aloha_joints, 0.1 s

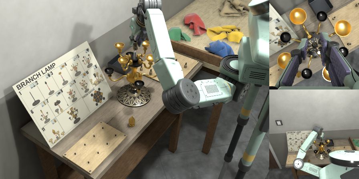R joints -60 108 53 110 63 88 -11, 658 -85 307, 30 -37 -88, -78 -62 0, 25. Torso joints 610. Base. Camera 405 1016 981, 17 -75 -64, -97 -24 2
[-1.042, 1.882, 0.921, 1.920, 1.107, 1.538, -0.194, 0.21, 0.610, 0.000, 0.000, 0.000]

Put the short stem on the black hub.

[-1.040, 1.877, 0.931, 1.928, 1.116, 1.529, -0.197, 0.12, 0.610, 0.000, 0.000, 0.000]
